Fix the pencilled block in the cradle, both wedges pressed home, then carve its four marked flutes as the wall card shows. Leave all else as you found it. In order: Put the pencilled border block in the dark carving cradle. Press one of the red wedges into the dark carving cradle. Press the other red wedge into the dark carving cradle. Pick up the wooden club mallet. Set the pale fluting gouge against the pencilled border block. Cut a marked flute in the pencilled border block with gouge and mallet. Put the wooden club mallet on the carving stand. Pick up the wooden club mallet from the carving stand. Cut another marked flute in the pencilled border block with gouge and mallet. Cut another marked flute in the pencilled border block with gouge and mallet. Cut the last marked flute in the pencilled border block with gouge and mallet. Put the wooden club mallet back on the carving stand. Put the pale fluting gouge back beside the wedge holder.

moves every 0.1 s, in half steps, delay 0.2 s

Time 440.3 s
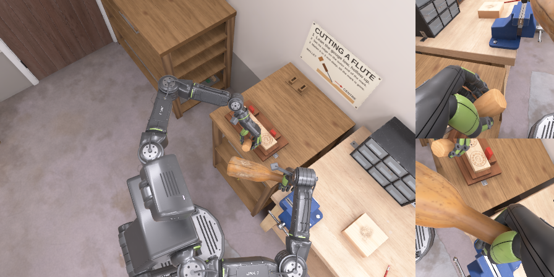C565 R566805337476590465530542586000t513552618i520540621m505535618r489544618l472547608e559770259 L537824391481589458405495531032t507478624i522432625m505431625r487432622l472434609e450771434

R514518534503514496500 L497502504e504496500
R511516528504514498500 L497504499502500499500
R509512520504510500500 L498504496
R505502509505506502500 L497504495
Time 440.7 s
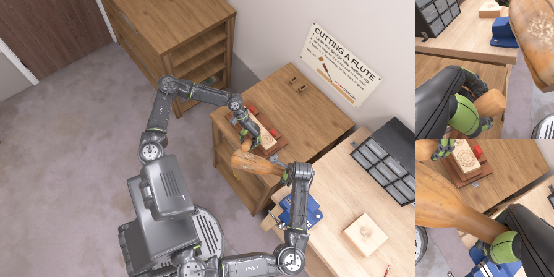C565 R569810344477591467541540582000t513552618i520540621m505535618r489544618l472547608e559770265 L537825392483590459405496531032t507478624i522432625m505431625r487432622l472434609e449771434

R500496500
hold
hold
R500482479503494505500 L501496497
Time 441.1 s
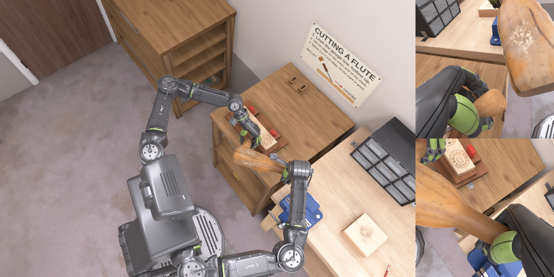C565 R570811346477592468545539580000t513552618i520540621m505535618r489544618l472547608e559771267 L537827392483590459405496531032t507478624i522432625m505431625r487432622l472434609e449771434

R502470462502488508500 L503496496
R497462452502484512500
R486464453503484514500
R485472465502488512500
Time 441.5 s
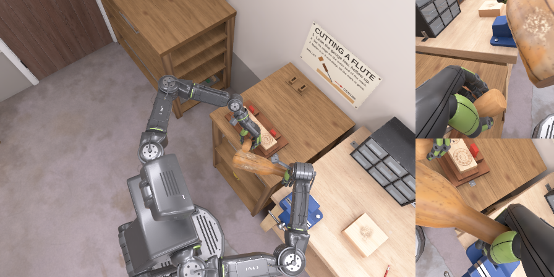C565 R571808342478591466540540583000t513552618i520540621m505535618r489544618l472547608e559770264 L537827391483590459405496531032t507478624i522432625m505431625r487432622l472434609e450771434

R491482482503494510500
R494490494
hold
hold
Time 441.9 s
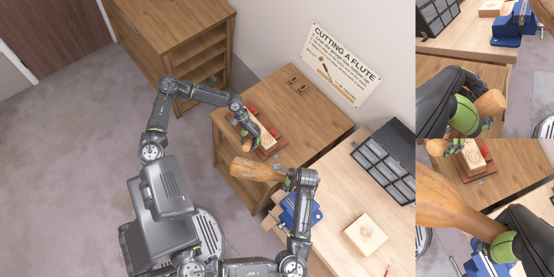C565 R568804336476590465532542585000t513552618i520540621m505535618r489544618l472547608e560769259 L537826391483590459405496531032t507478624i522432625m505431625r487432622l472434609e450771434

hold
hold
hold
R526532540506514494500 L498498496
R550570584509528484500
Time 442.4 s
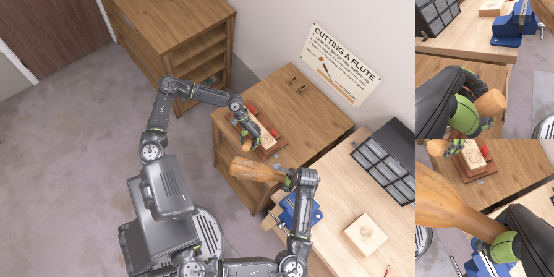C565 R568804336476590465532542585000t513552618i520540621m505535618r489544618l472547608e560769259 L537826391483590459405496531032t507478624i522432625m505431625r487432622l472434609e450771434

R553582608507538480500l499500500
R538556591507534483500
R491484484505496504500e505490484 L496496493t512458483r501507498
R455414374502460524500i498483488l501497499e520476394 Lt517457483m500512496e504502500
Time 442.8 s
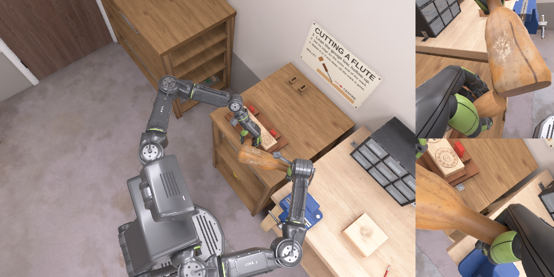C565 R577818353481594471551535579000t513551618i520538620m505535617r489544618l471548609e558773271 L537827393483590460405496531031t503478623i522433625m505431625r487431622l472434609e450771434

R456410364502462524500t503526486i497481487
R475450429503480514500t503526485i497479486l501499500 Lt512457483r500506498
Rl499500500 Lt509458483i498522492
R498494508i497480487
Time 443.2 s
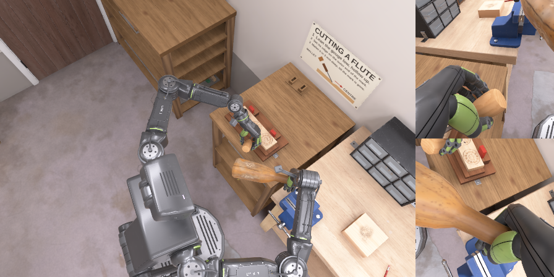C565 R571806335479592467529538588000t513552618i520540621m505535618r489544618l472547608e560771258 L537826390483590460405496532032t507478624i522432625m505431625r488432622l472434609e450771434

R498496505501502506500
Lt508458483
Ri497479486l502499500
hold
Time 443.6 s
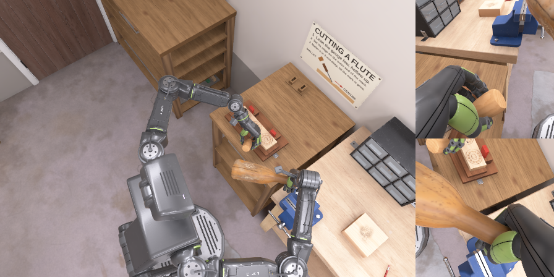C565 R571807336478591466529540587000t513552618i520540621m505535618r489544618l471548608e560770258 L537827392483590459405496531032t505478623i521432625m505431625r487432622l472434609e450771434

R497492495i497480487l500500501 Lt508459483m500513495
R498492496 L498496496
R498494496 L498496496
hold
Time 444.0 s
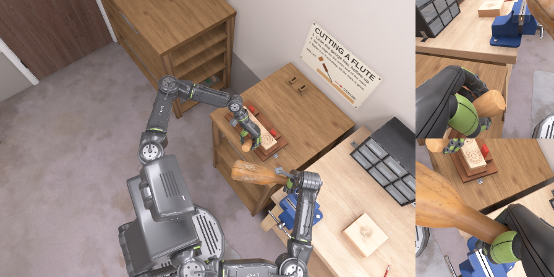C565 R571806335478592466529539587000t513552618i520540621m505535618r489544618l471547609e560770257 L537827391483590459405496531031t503477623i521432625m505430625r487430622l472434609e450771434

hold
Lt510460484
hold
L497490499501496502500
Rt504525485l501499499 L497486499500492504500
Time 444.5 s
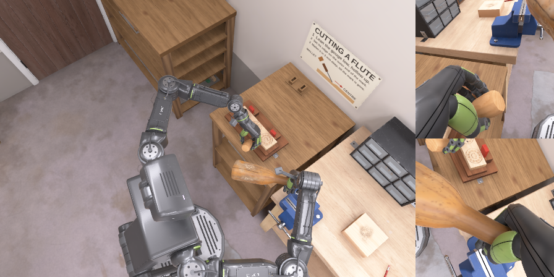C565 R571806334478591466529539587000t513552618i520540621m505535618r489544618l471548609e560770257 L537827391483590459405496531031t501477622i521433625m505430625r487430622l472434609e450771434

L496486500498490505500
L496490500498490505500t510460485i500520493m500514495
L496492500498490505500
L496494500499490507500
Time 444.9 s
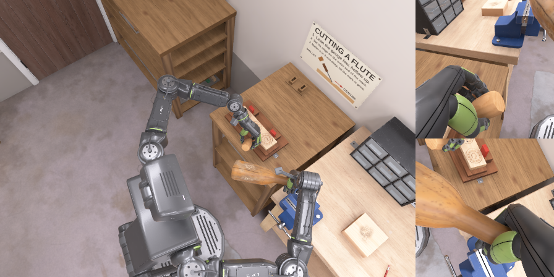C565 R571806334478591466529539587000t513552618i520540621m505535618r489544618l471547609e560770257 L537825391483589458404494527031t501477622i521433625m505430625r487430622l472434609e449770434

L496498500500492504500
L498502496
L498502496500500500500
hold
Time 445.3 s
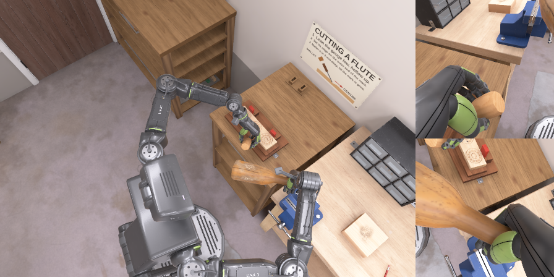C565 R571806334478591466529539587000t513552618i520540621m505535618r489544618l471547608e560770257 L536824392482588456403490520030t500477622i522433625m505430625r487429622l472434609e448769434

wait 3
L499498498
L500498500
Rt504525486i497481488l499499500
hold
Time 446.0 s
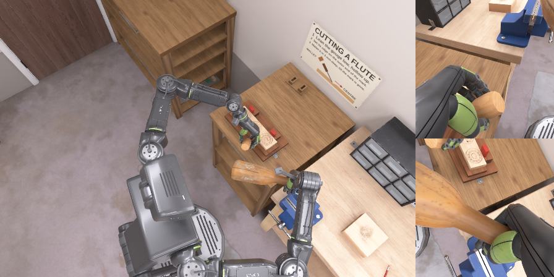C565 R571806334478591466529539587000t513552618i520540621m505535618r489544618l471547608e560770257 L536825392482588456403490520030t500477622i522433625m505430625r487429622l472434609e448770434

L496498497
hold
L498498496
L502496495
L503496494
hold
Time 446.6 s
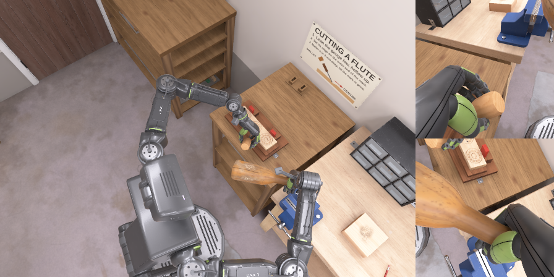C565 R571806334478591466529539587000t513552618i520540621m505535618r489544618l471547609e560770257 L536825392482588456403490520030t500477622i522433625m505430625r487429622l472434609e448770434

hold
hold
R507510546496522497500
R519530594493544490500 L498498496
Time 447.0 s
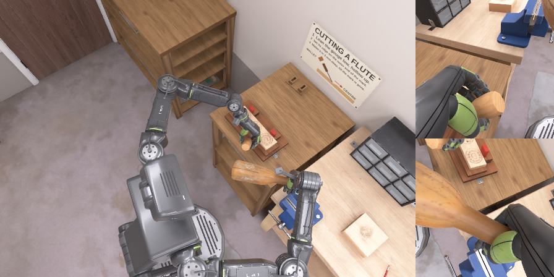C565 R571806334478591466529539587000t513552618i520540621m505535618r489544618l471547609e560770257 L537825391482588456403490520030t500477622i522433625m505430625r487429622l472434609e449770434

R529552616496552484500
R529550591501540486500
R490484485504496507500 L497496495
R453408380504460528500i498484490l500496498e523478399 Lt524459486i498516494m500513496r501508498l501503500e507500501
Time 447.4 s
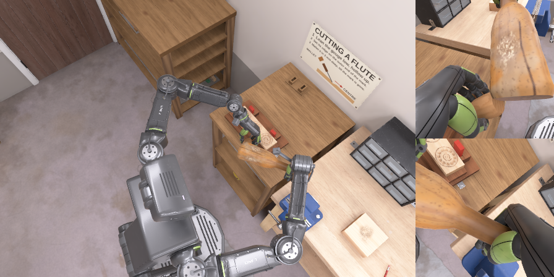C565 R575815353478592467554540574000t513551618i520539621m505535617r489544618l470548609e557770273 L537826393482588456402490520029t496477621i522435624m504431625r487428623l472434609e449770434

R453406371503462526500t503527485i497480487l502498499
R474448435504480516500
R493484488t504526485i497480487l498500501 Lt514458484i499521492r501505499l500499500
hold
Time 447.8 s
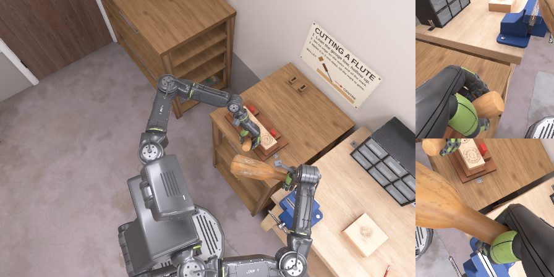C565 R569803335475589463532544584000t513552618i520540621m505535618r489544618l472547608e559768261 L537825390482588456403490520031t502478623i522432625m504431626r487430622l473436609e449770434

Lt509458484i498523492m501513495l500498500
hold
R496492493l501498499 Lt510459484i498521492l500501500
hold
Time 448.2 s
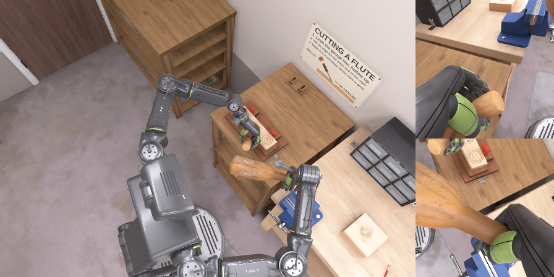C565 R569803336475589461531545584000t513552618i520540621m505535618r489544618l471548609e559768261 L537826392482588455403490520031t500477622i522433625m504430626r488429622l472434609e449770434

L497496495t512460486
L497496495
hold
Lt512461486i498519494r500507498l501500500
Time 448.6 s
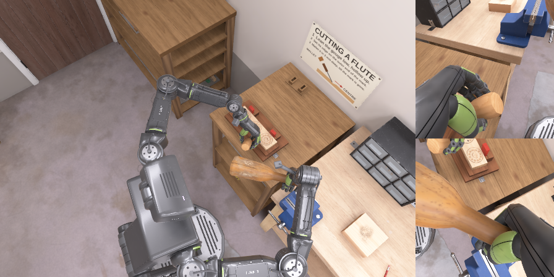C565 R569802335475589462531545584000t513552618i520540621m505535618r489544618l472547608e559767261 L537825391482588456403490520029t496477621i522434624m505430626r488428623l472435609e449770434

hold
hold
L500492496501496502500l501502499
R498494496 L499488494501492502500
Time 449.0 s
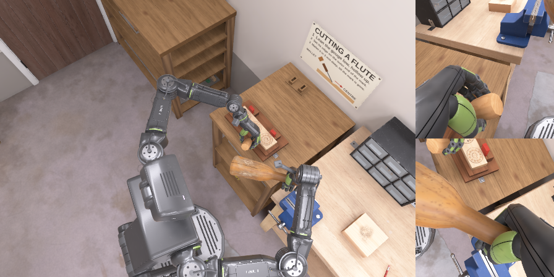C565 R569802336475589462531545584000t513552618i520540621m505535618r489544618l472547608e559767261 L537825391482588456403490520029t494476621i522435625m505430626r488427622l473434610e449770434

Ri497481488 L499490494503490501500
L497496495504490503500
L499498494502492504500
L499498494502492504500t513461487
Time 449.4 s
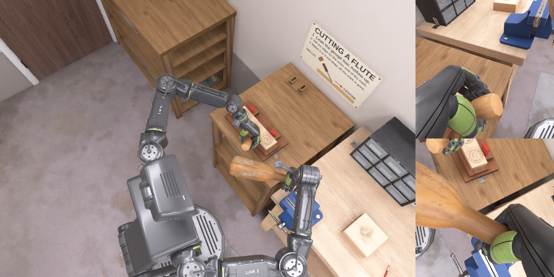C565 R569802336475589462531545584000t513552618i520540621m505535618r489544618l472547608e559767261 L537824390483588456402489514029t494476621i522435625m505431626r488427622l473434609e448769434

L500502496
L498504496
hold
L499500498
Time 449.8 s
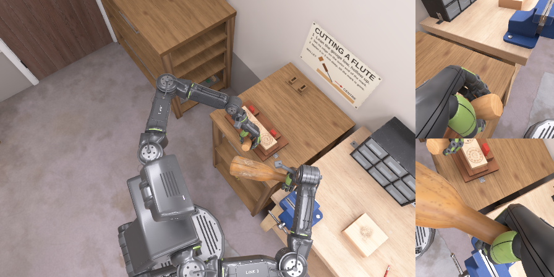C565 R569802336475589462531545584000t513552618i520540621m505535618r489544618l472547608e559767261 L537825390483588456401486510028t493476621i522436624m505431626r488427622l473434609e448768434

L499498498
Le504490498
L498496496
hold
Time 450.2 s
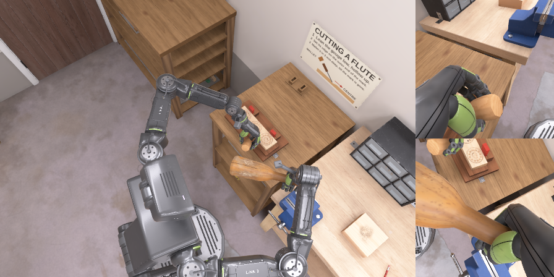C565 R569802336475589462531545584000t513552618i520540621m505535618r489544618l472547608e559767261 L537826390483588456401486510028t493476620i522436624m505431626r488427622l473434609e448769434

R502502504504504503500
R515534537507518492500
R530568577511532483500 L498498496
R538580600509540479500
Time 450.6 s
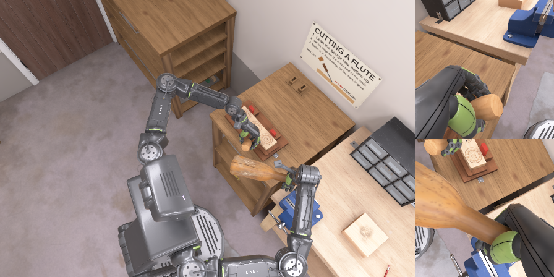C565 R569804337475590463534544583000t513552618i520540621m505535618r489544618l472547608e559768261 L537826390483588456401486510028t493476620i522436624m505431626r488427622l473434609e448767434

R533560587507536483500 Lt513461487i499516494
R491482484504496507500
R451412379503460526500i498485490l501496498 Lt529460488l501502500
R453410371502460524500t503527484i497481487l502499500e516474403 Ll500502500
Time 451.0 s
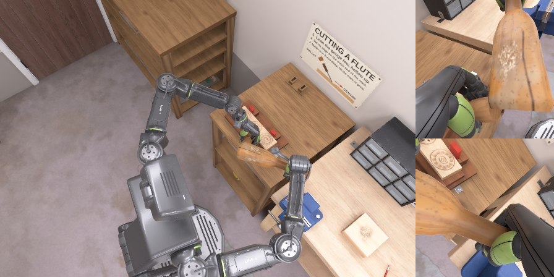C565 R575818354480593470553536577000t513550617i520538621m505534617r489544618l471549609e557773274 L537827392484588456401486509025t486476618i522440624m505433625r487426622l472431609e448767434

R475450432503480514500i497480487l501500500e504484457 Lt525459487r500507498
R492484486502496508500t504526485i497481488l498500500 Lt518459485i497519492l500502500
Lt514459485i497521492r501504499
hold
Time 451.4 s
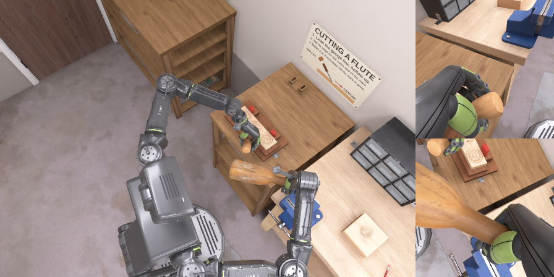C565 R568804333477591465531540586000t513552618i520540621m505535618r489544618l472547608e560769257 L537825388483588456401486510030t498478622i523434625m505431625r487429622l472433609e449767434

Lt513459485l500502500
Rt504527484i497480487l502499500
Lt513460485l500501500
Rt504526485i497481488l498500500 Lt513460486l501500500
